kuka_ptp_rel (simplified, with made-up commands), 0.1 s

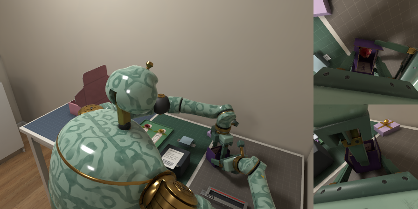R joints 62 38 -58 94 -99 53 -56, 572 -55 39, 23 83 -51, 96 -27 -1, 82. L joints 99 -2 -90 56 -126 107 5, 581 -27 56, -1 -1 -100, -31 -95 2, 59. Torso joints 248. Base. Camera -163 -506 779, 53 69 -49, 80 -61 1

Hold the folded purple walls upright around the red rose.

R: GRIP(82.0)
L: GRIP(47.0)
